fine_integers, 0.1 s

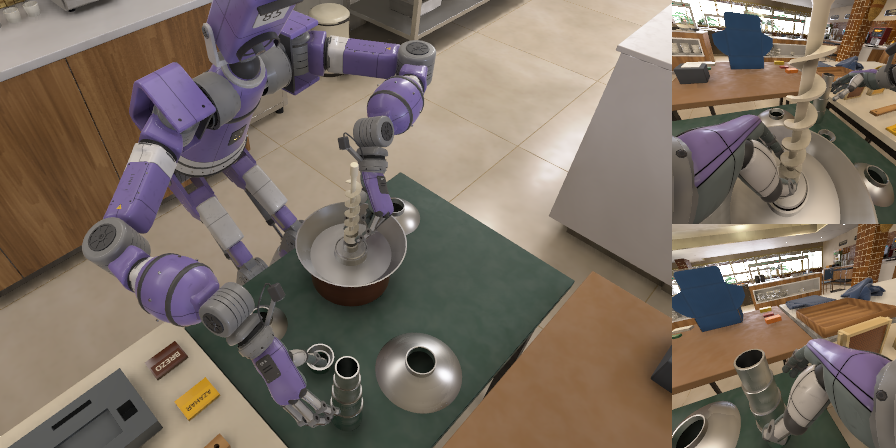R 685 -383 144, 41 53 -74, 79 -62 0, 77, tips 15 1 124, 21 93 125, 4 93 125, -12 93 122. L 504 -76 152, -19 -56 -81, -97 21 9, 14, tips 14 -26 124, 17 -64 125, 6 -45 62, -10 -43 55. Base. Camera 946 -652 977, -44 51 -74, 77 64 -1
68456,-38285,14395,-24029,-11688,-9219,7721,1503,70,12396,2099,9297,12515,406,9285,12532,-1241,9349,12166,50435,-7614,15206,16463,-19740,4376,1397,1408,-2566,12399,1667,-6430,12529,644,-4496,6241,-1006,-4321,5498,0,0,0

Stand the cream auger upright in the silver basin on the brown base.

68453,-38286,14398,-24028,-11688,-9221,7746,1518,35,12394,2095,9303,12512,402,9304,12531,-1245,9315,12166,50436,-7614,14706,16460,-19751,4388,22,1808,-4566,11799,1888,-4455,11822,641,-4494,6250,-1006,-4321,5598,-7,19,0
